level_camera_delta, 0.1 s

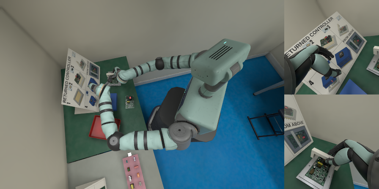R -194 896 518, -46 89 5, -4 -7 100, 9, tips 12 30 105, 18 52 107, 2 51 108. L -294 833 368, -4 96 28, 95 13 -30, 44, tips 13 -12 105, 18 -67 105, 4 -69 105. Base. Camera 1005, 3 93 36, 100 -3 0

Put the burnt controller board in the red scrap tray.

R508494537502501500491t500515495i499492498m501493497 L485493525493515509501t499501500i499499500m500501500 B500500500
